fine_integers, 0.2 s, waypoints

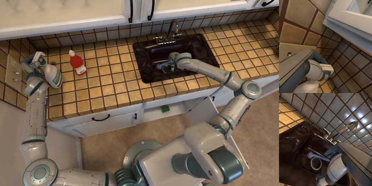R 548 -349 1018, 1 -4 -100, 91 -41 3, 65, tips 15 8 122, 21 87 123, 4 88 123, -12 88 120, -28 89 104. L 783 356 1199, 75 -57 -34, -60 -80 3, 18, tips 16 -39 125, 22 -72 123, 4 -71 122, -13 -95 119, -28 -94 102. Camera 147 161 1863, 33 -24 -91, -46 -89 7
54839,-34860,101783,26042,16832,-261,6468,1516,766,12189,2117,8716,12276,390,8754,12284,-1240,8799,11988,-2782,8894,10431,78300,35593,119904,21913,-6977,15154,1806,1621,-3853,12464,2198,-7168,12348,394,-7149,12201,-1262,-9536,11944,-2770,-9444,10209

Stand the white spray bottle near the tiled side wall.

54749,-34961,101811,26034,16977,-204,6544,1525,706,12199,2093,8787,12291,435,8792,12323,-1244,8848,11991,-2817,8970,10434,82349,36865,119904,22765,-5476,15691,386,2005,-7208,10793,2110,-5502,11954,445,-5485,11607,-1267,-9537,11942,-2743,-9409,10260
